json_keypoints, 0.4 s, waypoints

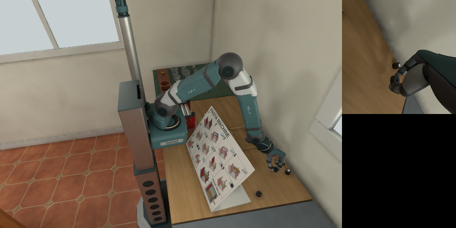R 544 -263 48, 0 -39 -92, 100 -1 0, 9, tips 15 29 124, 16 62 125, 6 44 66. Base. Camera -8 -718 865, 10 78 -62, 98 -18 -8
{"arm": {"points": [544.1, -216.4, 158.4, 529.3, -263.0, 47.9, 558.0, -263.2, 47.9], "thumb": [15.4, 29.2, 124.0], "index": [15.7, 61.7, 125.4], "middle": [6.5, 44.0, 66.2]}, "base": [0.0, 0.0, 0.000]}

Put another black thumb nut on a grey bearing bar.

{"arm": {"points": [544.3, -216.0, 176.5, 534.3, -263.3, 66.2, 554.3, -263.5, 66.3], "thumb": [17.1, 47.4, 118.2], "index": [18.7, 42.7, 118.4], "middle": [6.5, 44.5, 63.1]}, "base": [0.1, 0.0, 0.001]}
